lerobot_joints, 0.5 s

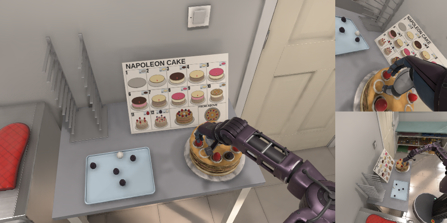R joints 100 57 -105 100 86 -47 14, 548 -191 962, 0 0 -100, 85 53 0, 31, tips 12 17 104, 20 61 105, 6 62 105, -8 34 56, -18 33 50. Torso joints 630. Base. Camera 43 -89 1721, 65 3 -76, 3 -100 -1
{"j1.pos": 100.3, "j2.pos": 56.5, "j3.pos": -104.5, "j4.pos": 100.0, "j5.pos": 85.9, "j6.pos": -47.2, "j7.pos": 14.1, "grip.pos": 39, "thumb_x.pos": 12.2, "thumb_y.pos": 17.5, "thumb_z.pos": 104.3, "index_x.pos": 20.2, "index_y.pos": 61.0, "index_z.pos": 105.0, "middle_x.pos": 5.5, "middle_y.pos": 61.6, "middle_z.pos": 105.0, "ring_x.pos": -8.0, "ring_y.pos": 33.9, "ring_z.pos": 55.6, "little_x.pos": -18.2, "little_y.pos": 32.7, "little_z.pos": 50.3, "t1.pos": 630.4, "forward.pos": 0.0, "left.pos": 0.0, "turn_left.pos": 0.0}

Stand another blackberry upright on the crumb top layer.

{"j1.pos": 97.2, "j2.pos": 37.8, "j3.pos": -104.7, "j4.pos": 99.3, "j5.pos": 69.9, "j6.pos": -48.6, "j7.pos": 41.8, "grip.pos": 39, "thumb_x.pos": 12.4, "thumb_y.pos": 17.4, "thumb_z.pos": 104.2, "index_x.pos": 20.1, "index_y.pos": 61.1, "index_z.pos": 105.0, "middle_x.pos": 5.5, "middle_y.pos": 61.7, "middle_z.pos": 104.9, "ring_x.pos": -8.0, "ring_y.pos": 33.9, "ring_z.pos": 54.9, "little_x.pos": -18.1, "little_y.pos": 32.8, "little_z.pos": 50.3, "t1.pos": 630.4, "forward.pos": -0.2, "left.pos": 0.1, "turn_left.pos": 0.0}
